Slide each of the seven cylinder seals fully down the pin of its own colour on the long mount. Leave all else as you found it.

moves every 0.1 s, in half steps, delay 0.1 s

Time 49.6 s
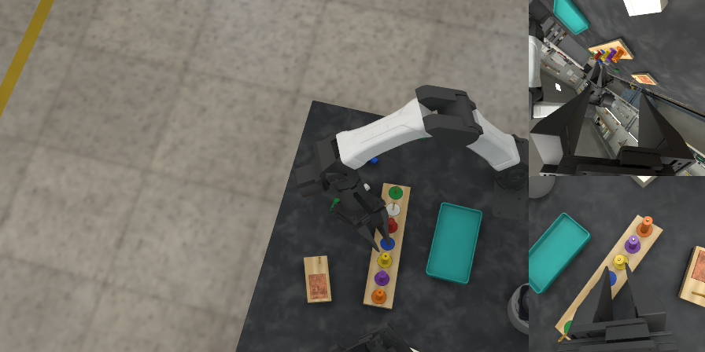C565 R531932407531577445417494445025 L525920355502549587420553472075

R500496565538496530500
R498502572538496530500
R497502574537496531500
R497502574537496531500
R498502572537496531500
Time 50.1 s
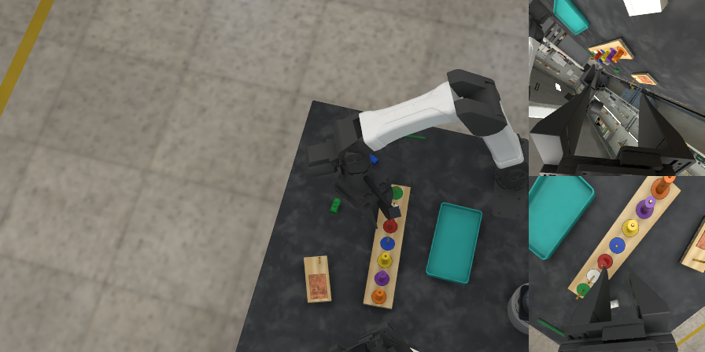C565 R530931420513594469420492440030 L525920355502549587420553472075

R500506574537496531500
R498508575538496533500
R498508575538496530500
R497508577538496530500
R497510577537496531500
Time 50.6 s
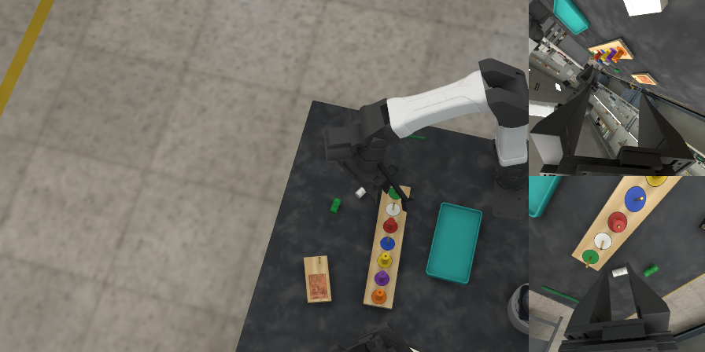C565 R530933437490599499425491435030 L525920355502549587420553472075

R497512577537496531500
R498512575537494531500
R500512574538494530500
R501510569539496531500
R501510561537496531500
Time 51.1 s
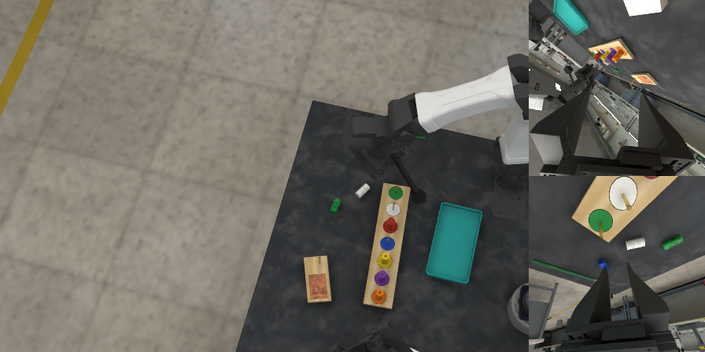C565 R529935453467591524429493430030 L525920355502549587420553472075

R500512552537496531500
R499514543537496531500
R498518534532498527500
R498522523525498520500
R498516514516498512500
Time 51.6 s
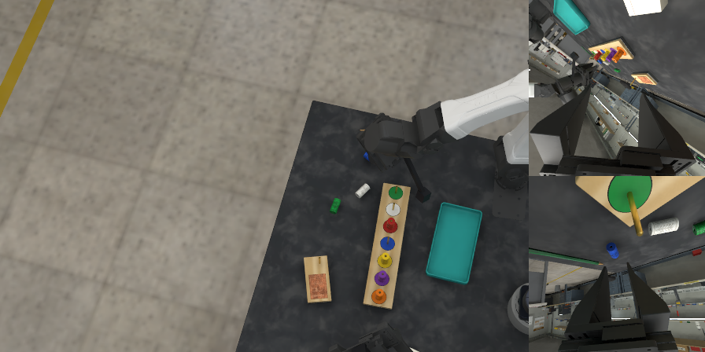C565 R529938461450575543432496427030 L525920355502549587420553472075

hold
R499502501
hold
R501502499
R501514501
R501528501
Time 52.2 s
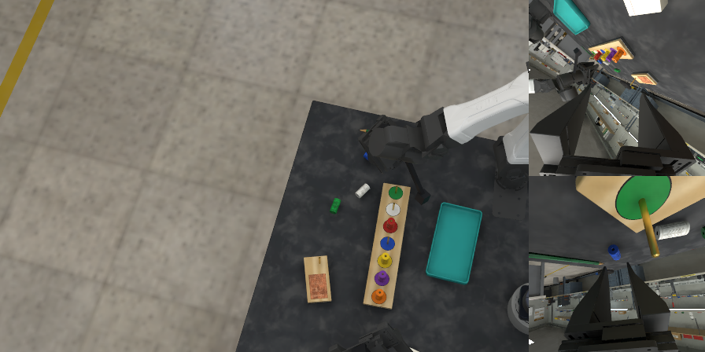C565 R529940462447572546432497426030 L525920355502549587420553472075

R500538500
R499540499
R499534501
R500524503
hold
